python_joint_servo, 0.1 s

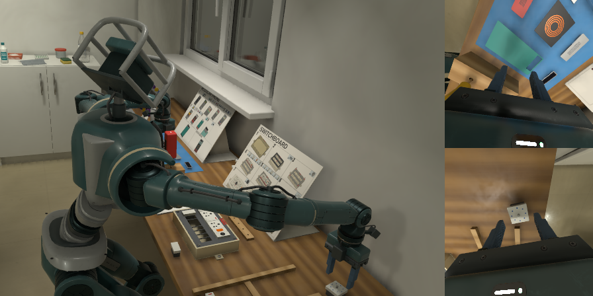R joints 99 51 -118 62 -74 75 -5, 549 -438 68, -1 1 -100, 21 -98 -1, 61. L joints 115 102 -111 120 -92 95 -47, 299 457 117, 0 0 -100, 91 41 0, 48. Torso joints 269. Base. Camera -194 -1115 814, 41 83 -38, 91 -41 9
right.servo_j([1.730, 0.886, -2.051, 1.074, -1.299, 1.317, -0.080])
right.gripper.move(0.061)
left.servo_j([2.001, 1.783, -1.934, 2.100, -1.613, 1.665, -0.815])
left.gripper.move(0.048)
torso.move(0.269)
base.move(0.000, 0.000, 0.000)

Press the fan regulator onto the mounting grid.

right.servo_j([1.706, 0.881, -2.050, 1.067, -1.302, 1.295, -0.083])
left.servo_j([2.001, 1.782, -1.934, 2.100, -1.613, 1.665, -0.814])
